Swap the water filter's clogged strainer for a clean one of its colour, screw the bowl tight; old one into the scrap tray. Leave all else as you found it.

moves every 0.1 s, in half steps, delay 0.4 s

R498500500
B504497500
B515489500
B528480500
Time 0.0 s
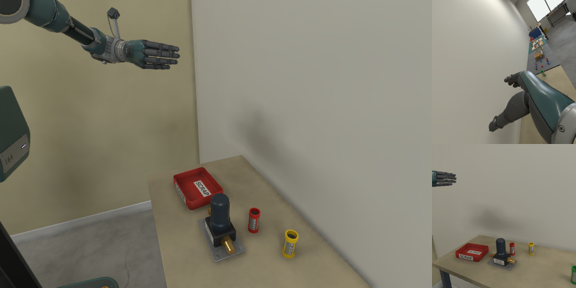C527 R467514429595515526528491404096t515488623i521606624m504606625r487607622l472604602e397482368

R507502495 B538473500
B539471500
B533475500
B520485500
hold
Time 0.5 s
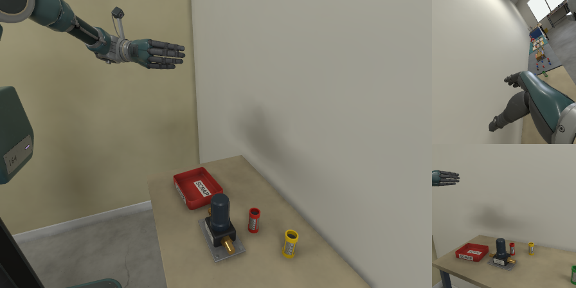C527 R476514425595515526528491404096t515488623i521606624m504606625r487607622l472604602e407482364

hold
hold
hold
hold
hold
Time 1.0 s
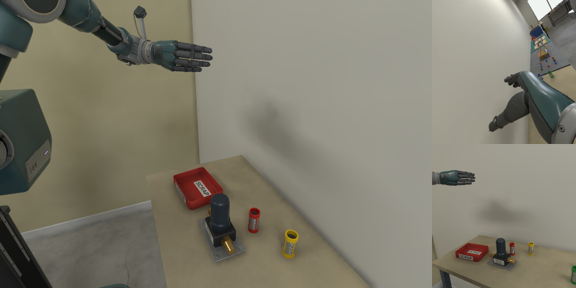C527 R487514420595515527528491404096t515488623i521606624m504606625r487607622l472604602e417482360

hold
hold
hold
hold
R502514488499502508500t500502501i500498501m500497500r500497500l500498501e522508487
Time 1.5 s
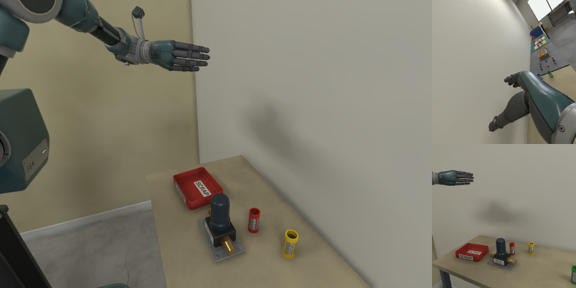C527 R488514420595515526528491404096t515488623i521606624m504606625r487607622l472604602e418482360

R503530476499504518500t500505501i500495501m500495500r500495500l500497502e544516472
R508546461500508528500t500504501m500495500r500495500e567526457
R511554453499508532500t500505501i500495500m500495500r500495500e555522457
R514560447497510536500t500511502i500495501m500498500r500497500l500497502e540516459
R512562447497510538500t500502500i500499500m500498500l500499501e532514462
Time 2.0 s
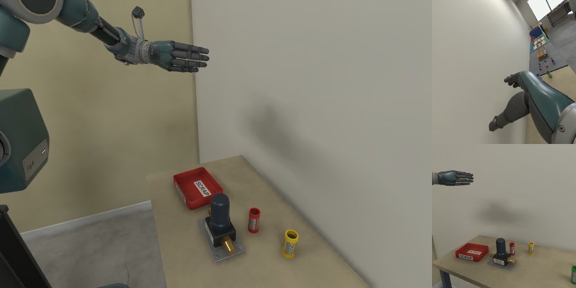C527 R488517418595520525527492404096t515490624i521603625m504604625r488604622l472603603e422483357

R510564447498510540500t500508501i500496501m500497500l500498501
R512566447498510540500t500496499i500501500m500499500
R514566447498510540500
R516564448496512540500i500502499
R514564447497512538500
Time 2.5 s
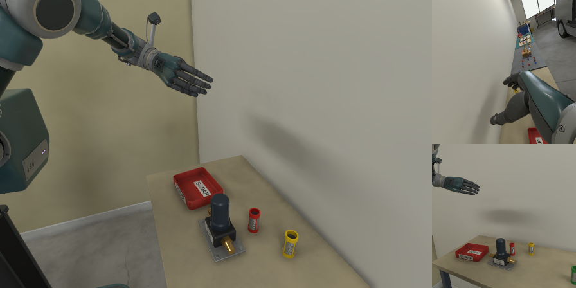C527 R491533405585549517521498402084t515499625i521597626m504598625r488599622l472599605e432488346

R514564447497510538500
R514566447499510538500
R516566448498510540500
R516566448498510540500
R516566448496510540500
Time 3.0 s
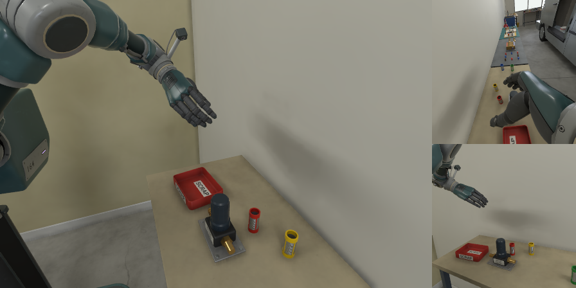C527 R494551391565575509512502401088t515495624i521598625m504598625r488599622l472598606e441495337

R516566448497510538500
R516568448499510538500
R516566448499510538500
R513564449497510538500e524544487
R512558455497508532500
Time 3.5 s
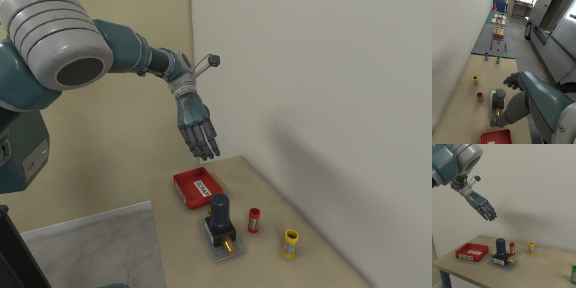C527 R498569377536593503502503400088t515495624i521598625m504598625r488599622l472598606e450505329

R509548463498508526500
R506536473499506520500
R505524480498504514500
R501514490499502508500
R498504498
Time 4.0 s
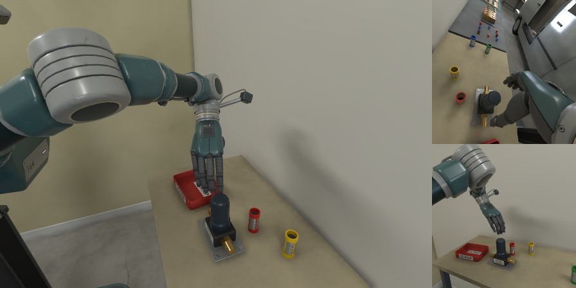C527 R501585365507600501493501400088t515495624i521598625m504598625r488599622l472598606e455515324

hold
hold
hold
hold
hold
R495498503
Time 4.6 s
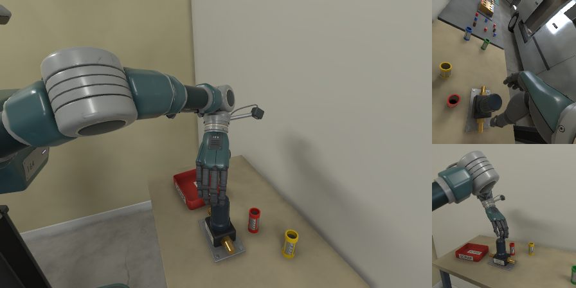C527 R502588362500600500491500400088t515495624i521598625m504598625r488599622l472598606e457518324

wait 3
R498520502t500503500i500496500m500497500r500497500l500497501
R497542504t500505500i500494500m500495500r500495500l500495502
R497560504i500494500m500495500r500495500l500495502
R500560502t500504500i500494500m500495500r500495500l500494501
R500552502t500504500i500494500m500495500r500495500l500495500
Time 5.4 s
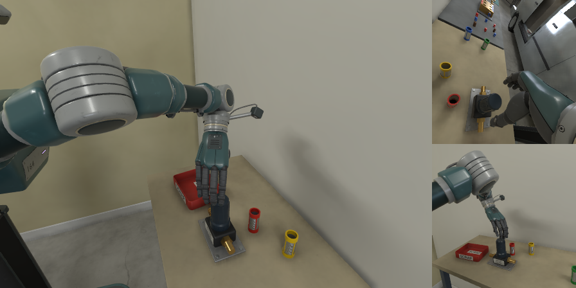C527 R501589362500600500491500400086t515496624i521597625m504598625r488598622l472596607e457519324

R498536502t500504500i500494500m500495500r500495500l500498500
R497518504t500504500i500494500m500495500r500495500l499501499
R496506501t500504500i500494500m500495500r500495500l499503498
Rt500504500i500495500m500495500r500495500l499503498
Rt500504500i500495500m500495500r500495500l499507498
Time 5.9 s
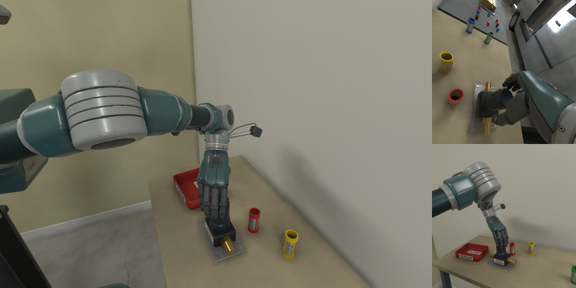C527 R502602363500600500491500400070t515503624i521586625m504589625r488590622l474583611e459526326

Rt500505500i500495500m500495500r500495500l499508498
Rt500505500i500495500m500495500r500495500
Rt500505500i500501500m500495500r500495500
Rt500505500i500501500m500495500r500495500
Rt500505500m500495500r500495500
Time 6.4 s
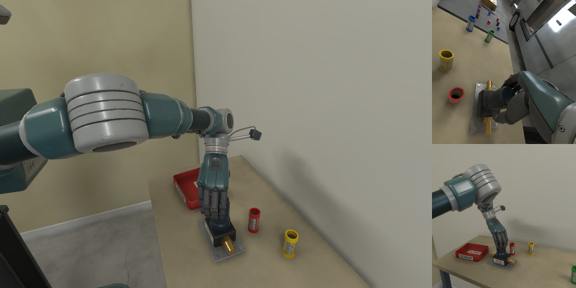C527 R502603363500600500491500400056t515509624i521579625m504581625r488582622l473586610e460526326

Rt500504500m500500499r500495500
Rt500504500m500500499r500495500
Rt500504500r500495500
Rt499500500r500501500
Rt501514497i500491499m500495499
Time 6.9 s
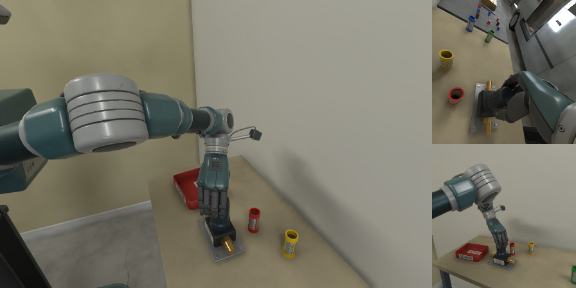C527 R502603363500600500491500400047t515516625i521579625m504577626r488574622l473590609e460526326

Rt502530491i500483497m500491498l500499500
Rt504540485i499477495m500487497l500498501
hold
Rt504539485i499476494m501485496r500498500l500498501
Ri499475494l500499500
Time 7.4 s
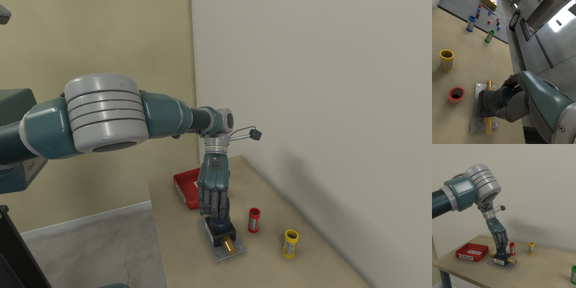C527 R502603363500600500491500400043t515520624i521578625m504578625r488573622l473590609e460526326

hold
Rt505538485l500501500
R498498500500494500500
R498498500500486500500
R498498500500476500500
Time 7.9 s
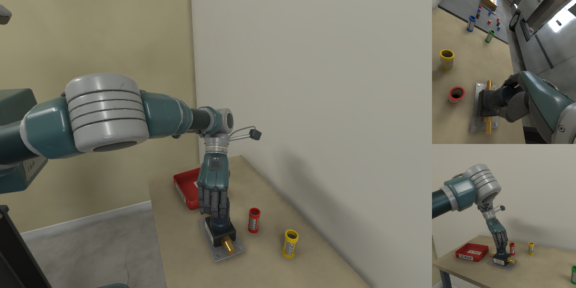C527 R502603363500600500492500400041t514521624i521578625m504577625r488571622l473585610e460526326

R498498500500466500500
R500498500500454500500e492480485
R500498500500442500500
R502498500500426498500t496538485m501488497
R502498502500408498500e487492434
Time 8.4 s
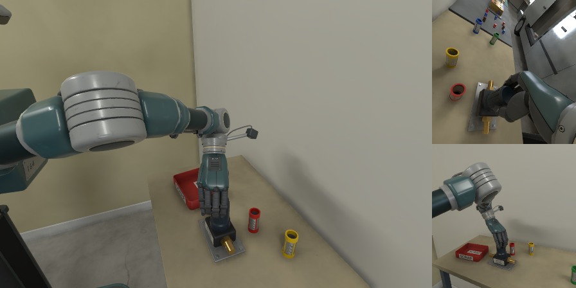C527 R501603363500600500506500400041t519521624i520578625m503576625r488571622l473587610e459525324

R502498502500396500500t494538485m502489497e486504415
R500498502502392500500
R498498502502392500500
R498498502502394500500e469528393
R498498500500394500500
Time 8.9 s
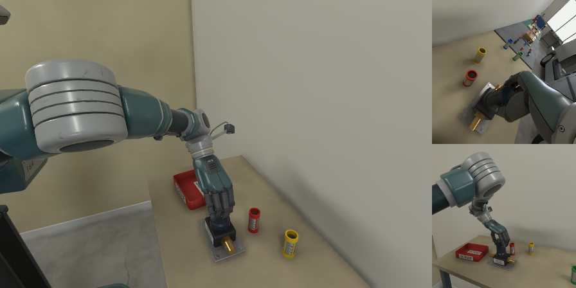C527 R501603363500600500566500425041t517521624i520578625m503576625r488571622l473587610e456522312

R498498500502394500500
R498498502502398500500e462538416
R498498502502404500500
R500500502502410500500
R500500502502420500500
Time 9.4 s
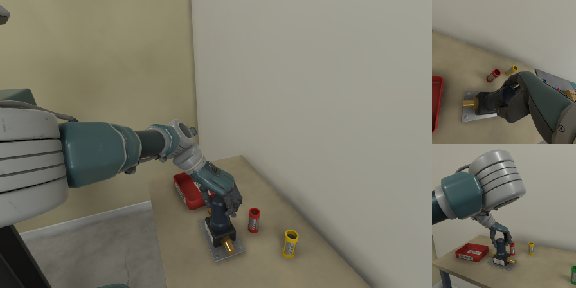C527 R501603363499600499600501505041t514521624i521577625m504577625r488571622l473587610e448527288

R500498502502434498500
R499498504502460498500
hold
hold
R498498502t504539485i500477494m501486496
